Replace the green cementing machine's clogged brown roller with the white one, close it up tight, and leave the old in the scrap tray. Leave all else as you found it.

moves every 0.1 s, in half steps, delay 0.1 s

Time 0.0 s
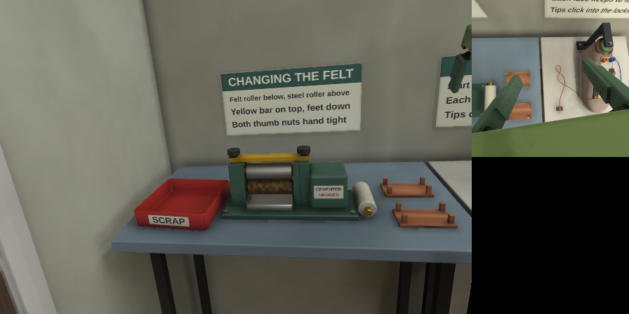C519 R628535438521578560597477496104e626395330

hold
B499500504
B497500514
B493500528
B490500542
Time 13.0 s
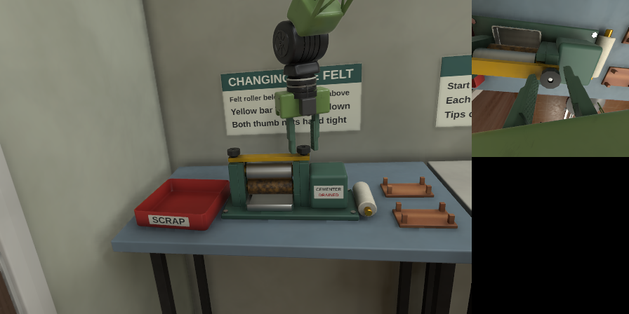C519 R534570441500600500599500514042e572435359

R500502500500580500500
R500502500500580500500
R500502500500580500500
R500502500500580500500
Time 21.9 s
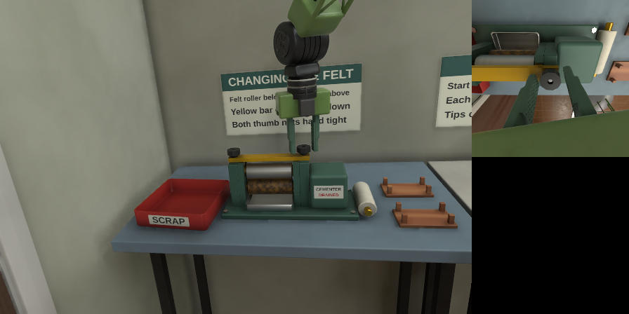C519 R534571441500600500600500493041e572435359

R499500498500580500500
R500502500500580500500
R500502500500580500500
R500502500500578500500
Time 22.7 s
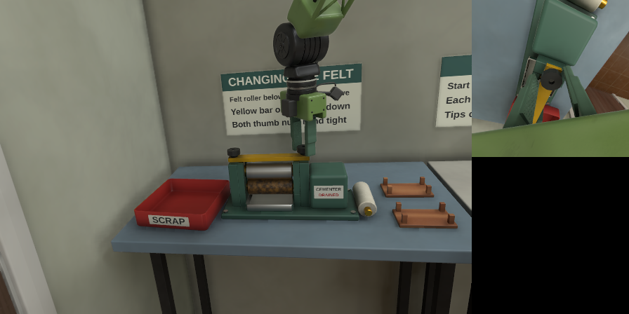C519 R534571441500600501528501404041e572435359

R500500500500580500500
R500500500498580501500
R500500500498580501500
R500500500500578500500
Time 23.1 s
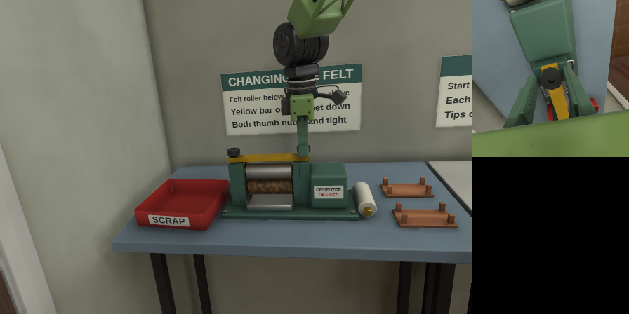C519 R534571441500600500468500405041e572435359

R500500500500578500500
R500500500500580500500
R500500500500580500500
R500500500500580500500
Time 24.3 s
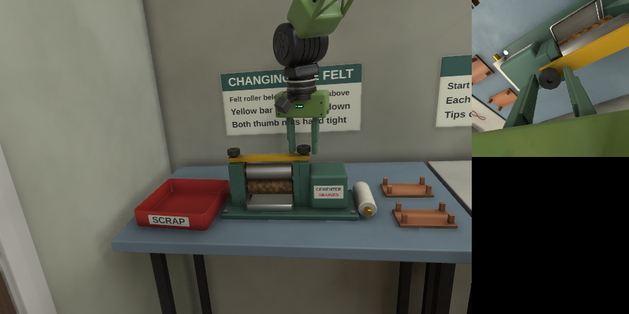C519 R534571441500600500416500554041e572435359

R500500500500580500500
R500500500500578500500
R500500500500578500500
R500500500500580500500
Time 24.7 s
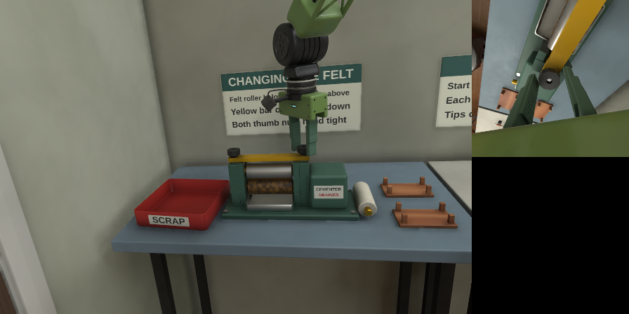C519 R534571441500600500461500592041e572435359

R500500500500580500500
R500500500500580500500
R500500500500580500500
R500500500500580500500
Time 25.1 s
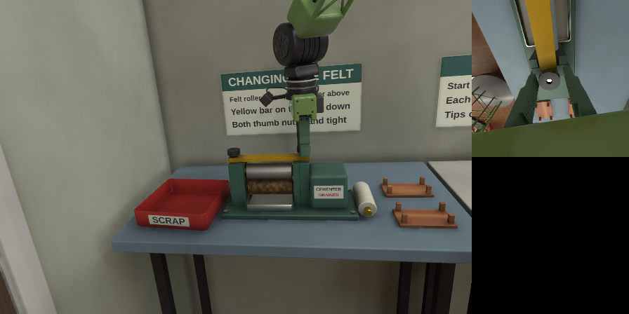C519 R534571441500600500521500598041e572435359

R500500500500580500500
R500500500500578500500
R500500500500570500477
R500500500500544500500
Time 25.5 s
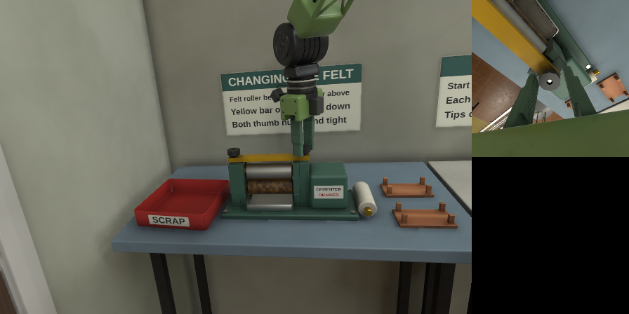C519 R534571441500600500571500570039e572435359

R500500500502520499500
hold
hold
R501500502500500500500
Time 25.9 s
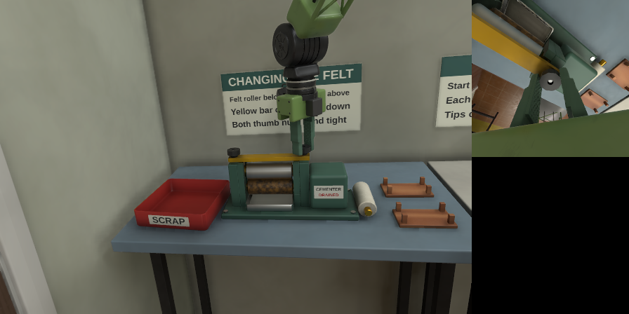C519 R534571441500600500577500564030e572435359

hold
hold
R501500502500466500500
R501500502500432500500
R501500502500418500500
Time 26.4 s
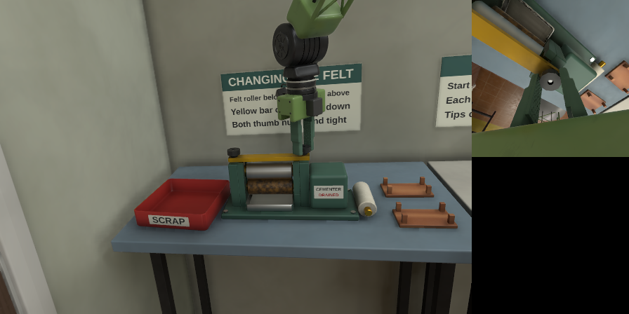C519 R534571441500600500566500575030e572435359

R501500502500416500500
R501500502500418500500
R501500502500418500500
R501500502500418500500
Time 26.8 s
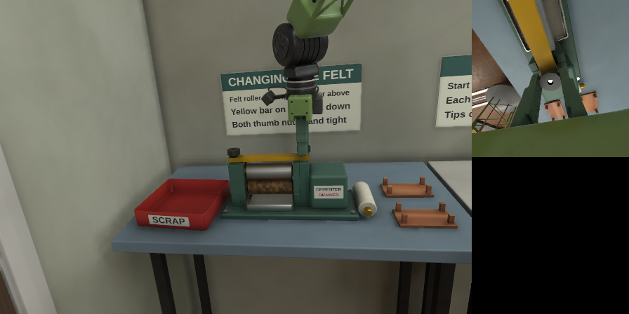C519 R534571441500600500511500599030e572435359

R501500502500418500500
R502500503500418500500
R502500503500416500500
R502500503500416500500
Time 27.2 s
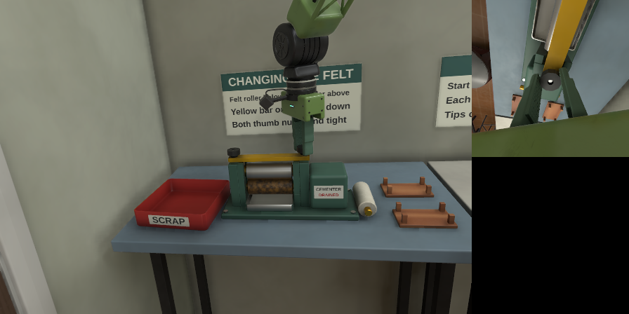C519 R534571441500600500452500588030e572435359

R502500503500418500500
R499498503500418500500
R499498503500418500500
R499498503500418500500
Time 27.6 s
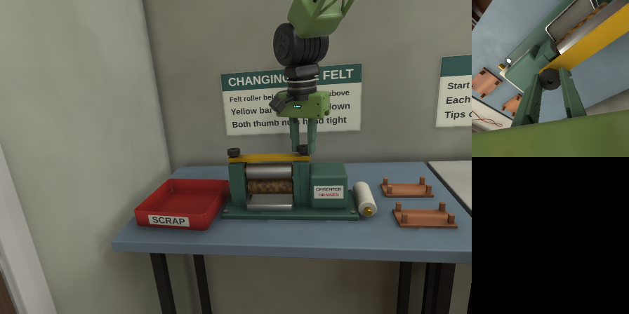C519 R534571441500600500410500544028e572435359

R501498502500418500500
R501498502500418500500
R501498502500418500500
R501498502500416500500
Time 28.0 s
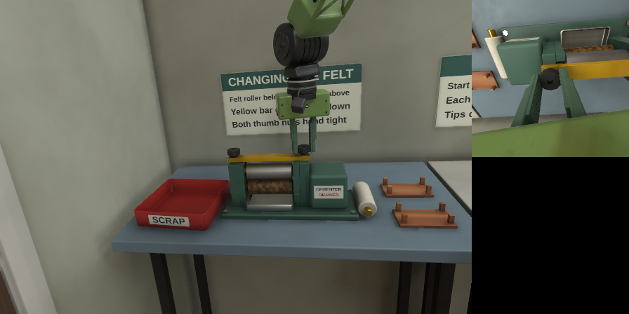C519 R534571441500600500401500485028e572435359

R501498502500416500500
R501498502500418500500
R501498502500418500500
R501498502500418500500
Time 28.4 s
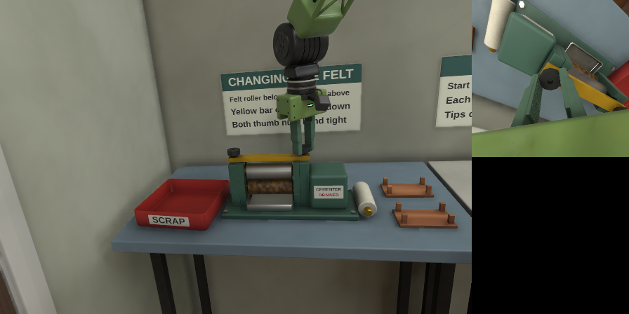C519 R534571441500600500428500431028e572435359

R501498502500418500500
R501498502500418500500
R501498502500416500500
R501498502500416500500
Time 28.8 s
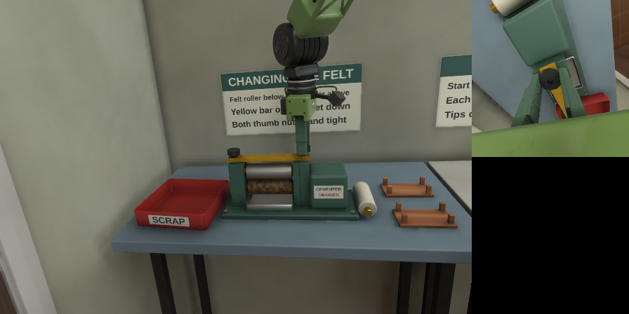C519 R534571441500600500481500402028e572435359

R501498502500418500500
R501498502500418500500
R501498502500418500500
R501498502500418500500
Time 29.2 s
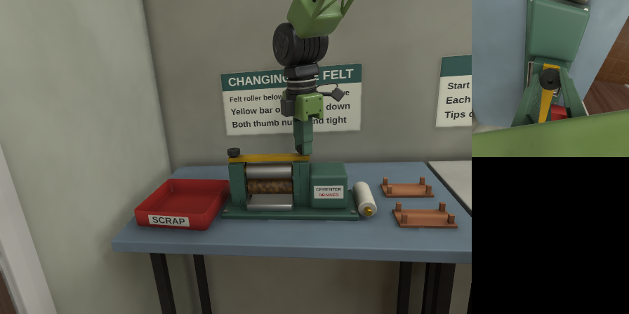C519 R534571441500600500541500409028e572435359

R501498502500418500500
R499498503500416500500
R500498504500416500500
R500498504500418500500
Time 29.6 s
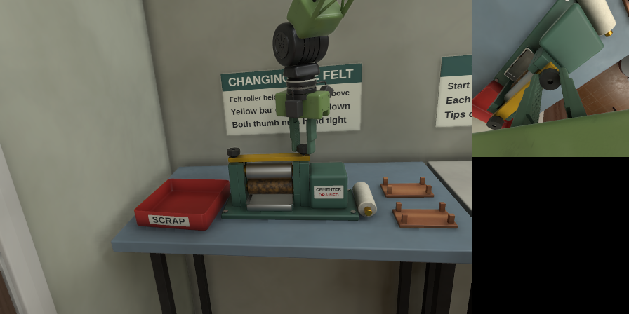C519 R534571441500600500586500449028e572435359

R500498504500418500500
R499498503500418500500
R499498503500428500514
R499500503500458500500
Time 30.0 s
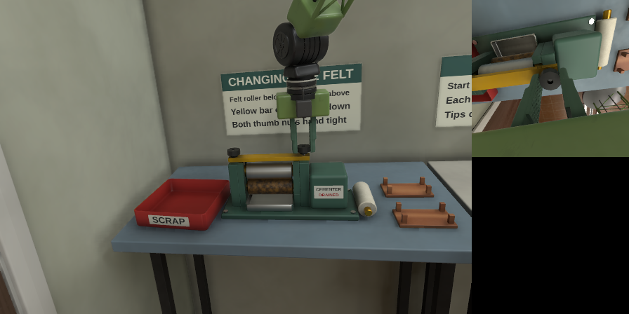C519 R534571441500600500600500506028e572435359

hold
hold
hold
hold
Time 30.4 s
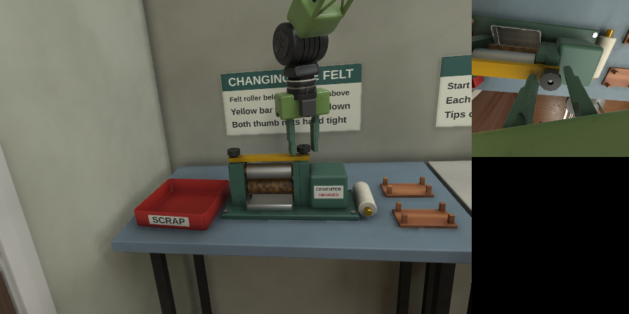C519 R534571441500600500598500518042e572435359

R500500500500532500500
R500500500500566500500
R500500500500580500500
R500498500500580500500
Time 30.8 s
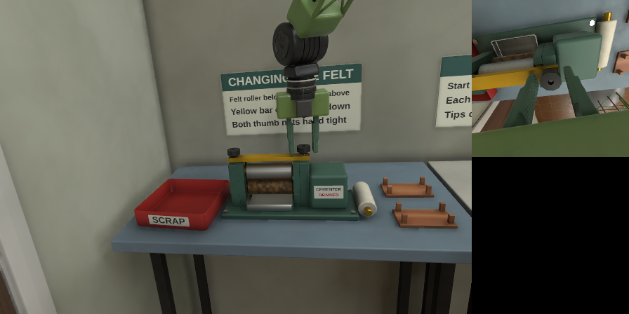C519 R534571441500600500598500478042e572435359

R502498499500580500500
R502500499500580500500
R500500500500580500500
R498500501500578500500
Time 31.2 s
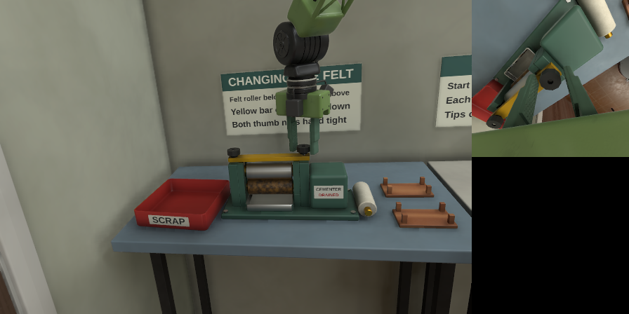C519 R534571441500600500568500426042e572435359

R500500500500578500500
R500500500500580500500
R500500500500580500500
R500500500500580500500
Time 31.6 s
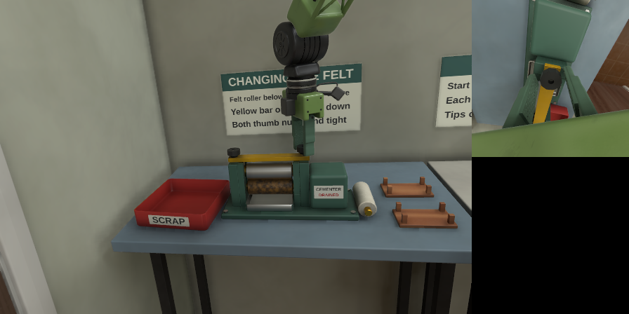C519 R534570441500600500514500401042e572435359

R500500500500580500500
R500500500500580500500
R500500500500578500500
R500500500500578500500
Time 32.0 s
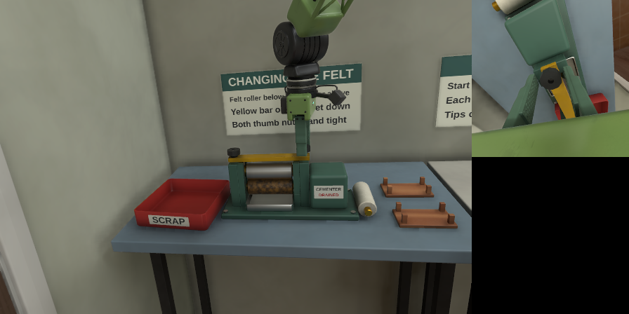C519 R534571441500600500455500411042e572435359

R500500500500580500500
R500500500500580500500
R500500500500580500500
R500500500500580500500
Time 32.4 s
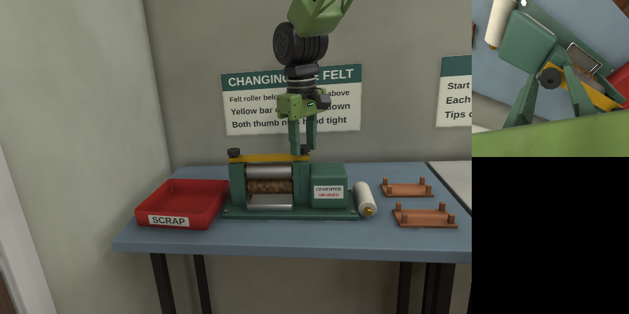C519 R534571441500600500412500452042e572435359

R500500500500580500500
R500500500500578500500
R500500500500578500500
R500500500500580500500
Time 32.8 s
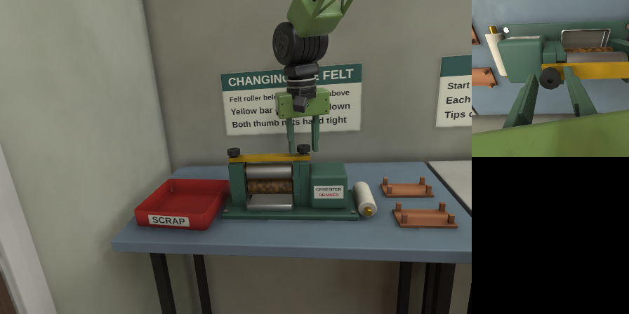C519 R534570441500600500401500510042e572435359

R500500500500580500500
R500500500500580500500
R500500500500580500500
R500500500500580500500
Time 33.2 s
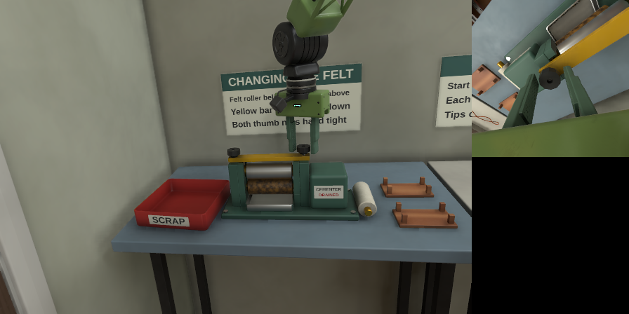C519 R534571441500600500425500566042e572435359

R500500500501578502500
R500500500501578502500
R500500500500580500500
R500500500499580498500
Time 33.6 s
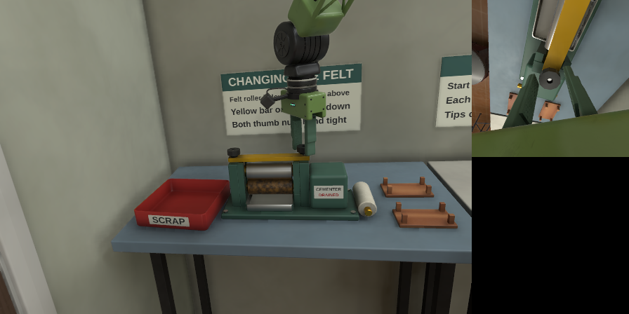C519 R534570441500600500475500597042e572435359

R500500500500580500500
R500500500500580500500
R500500500500580500500
R500502500500578500500
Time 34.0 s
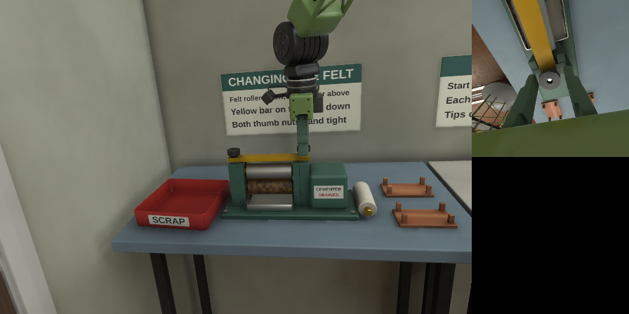C519 R534571441500600500535500594042e572435359

R500500500500578500500
R500500500500572500477
R500500500500546500500
R500500500500520500500
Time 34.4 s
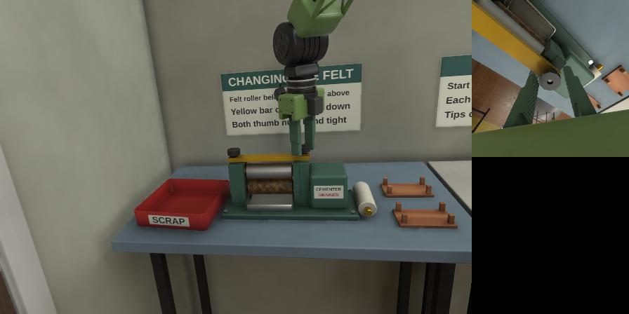C519 R534571441500600500575500566032e572435359

R500500500
hold
hold
hold
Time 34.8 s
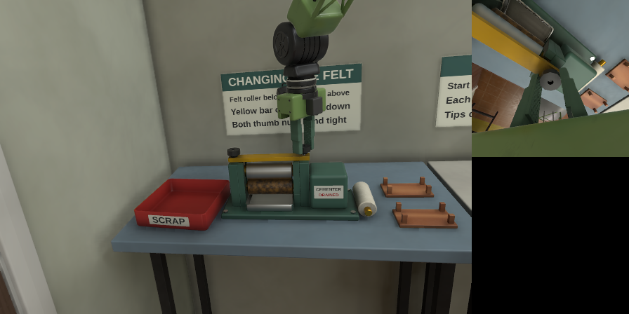C519 R534571441500600500577500564030e572435359

hold
R500498500500466500500
R500498500500430500500
R500498500500418500500
R501498502500418500500
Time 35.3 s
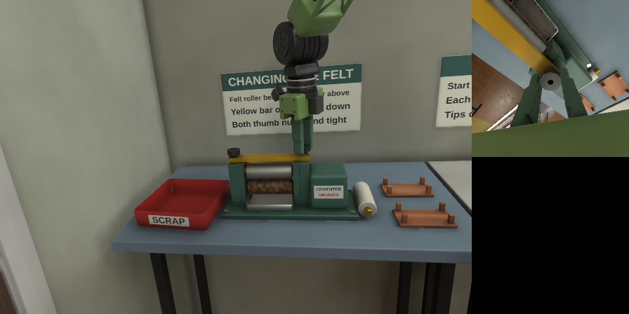C519 R534570441500600500551500586030e572435359

R501498502500418500500
R501498502500418500500
R501498502502418499500
R501498502502418499500
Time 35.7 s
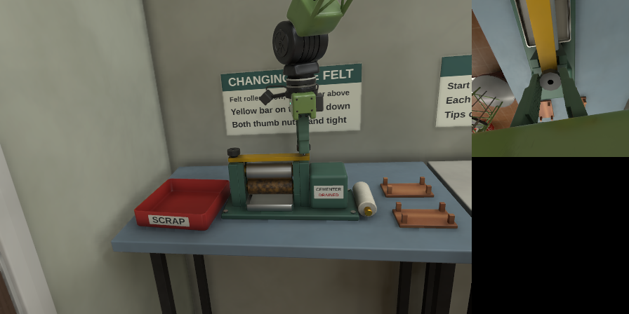C519 R534570441500600500491500600030e572435359

R501498502500418500500
R501498502500418500500
R501500502500418500500
R501500502500418500500
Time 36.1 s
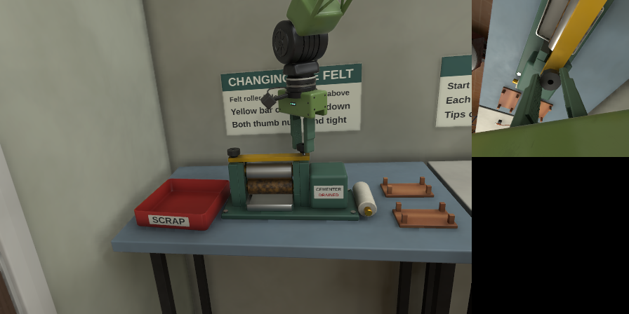C519 R534570441500600500435500576030e572435359

R501500502500420500500
R501500502501420502500
R502500503500418500500
R502500503502418499500
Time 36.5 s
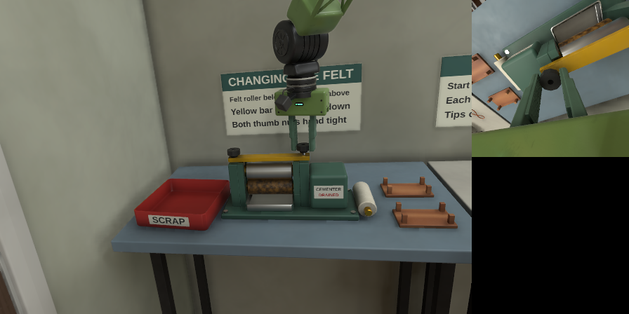C519 R534570441499600500403500524030e572435359

R499500503502418499500
R500498500500418500500
R500500500500418500500
R500500500500418500500
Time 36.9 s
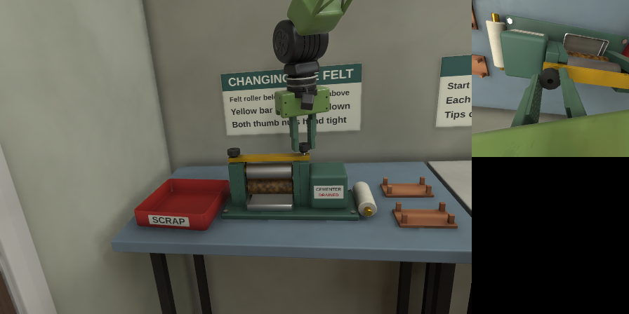C519 R534570441500600500407500463028e572435359

R500500500500418500500
R500500500500434500500
R500500500500466500500
hold
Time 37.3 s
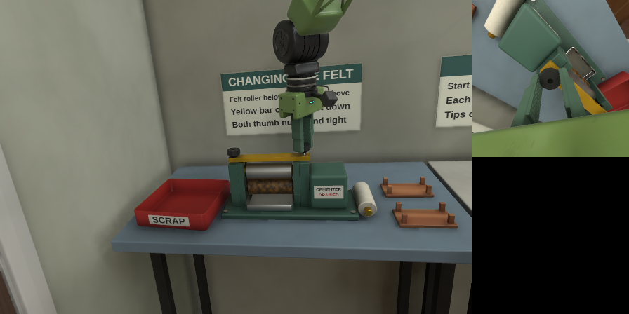C519 R534570441500600500439500421028e572435359

hold
R500486500
R499470498500502500500
R498462489500512500500
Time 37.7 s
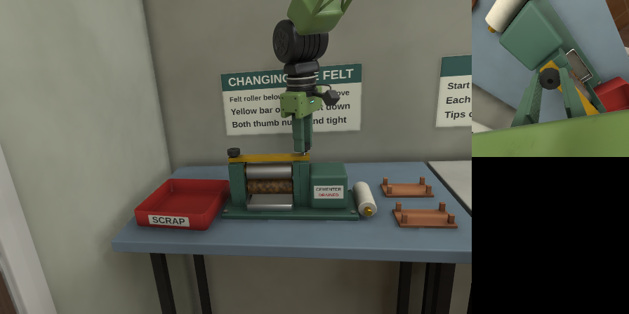C519 R534568441500600500440500420028e573433357

R493470478500526500500
R485496460500544500500
R478526445500558500500
R475548440500568500500
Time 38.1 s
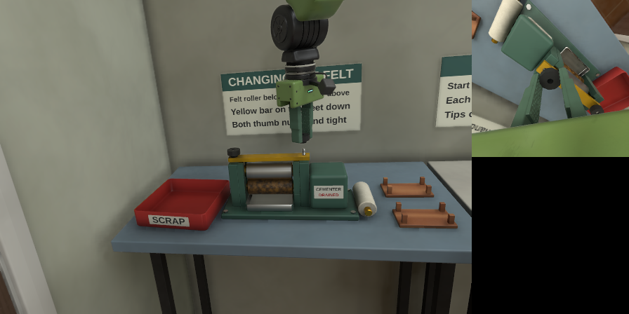C519 R531565434500600500422500438028e571429352

R477556441500572500500
R480564444500572500500
R481568446500572500500
R482570452500574500500
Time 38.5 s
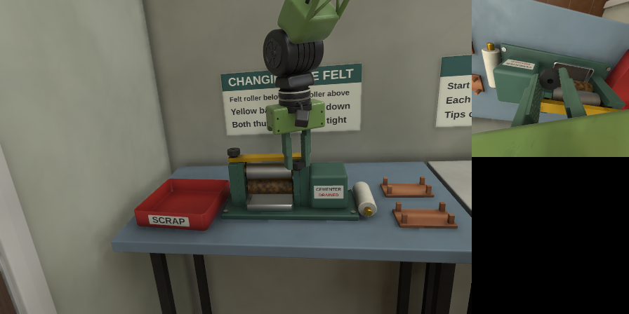C519 R526577422500600500401500487028e565431351

R484574458498574501500
R489578467498570501500
R492578476500564500500
R494568487500542500500
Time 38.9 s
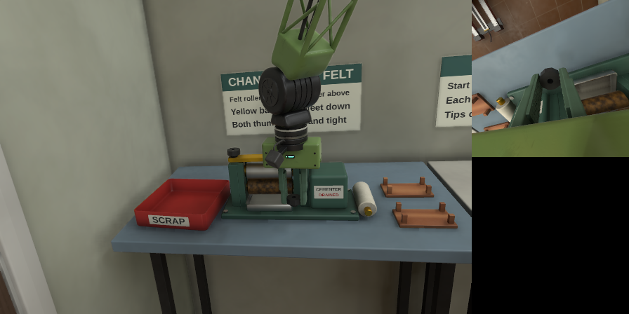C519 R524594413500600500408500540028e558439356

R497552495500518500500
R500534500
R500522500
hold
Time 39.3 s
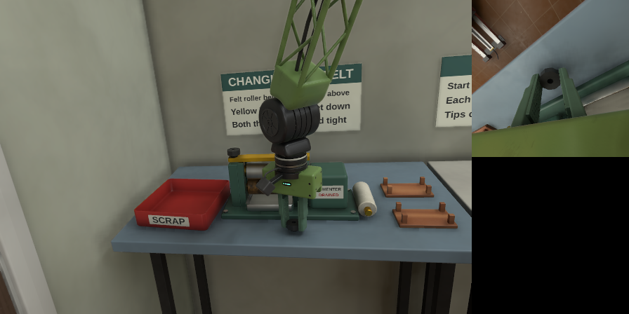C519 R523604412500600500415500552028e555444359

R500502500
hold
hold
R500500500500500500513
